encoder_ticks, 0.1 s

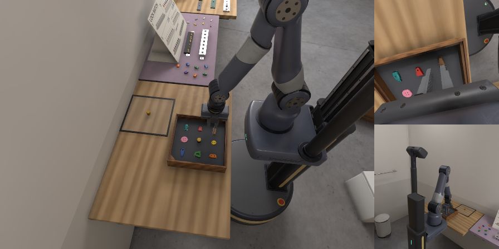R joints -9 30 125 0 25 98, 327 43 70, 0 0 -100, -100 -1 0, 20. Torso joints 525. Base. Camera 382 596 871, 6 -56 -83, -99 -12 1
1946,2388,3472,2050,2330,3163,20,525,0,0,2048

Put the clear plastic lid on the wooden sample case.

1986,2421,3369,2049,2401,3078,34,525,0,0,2048
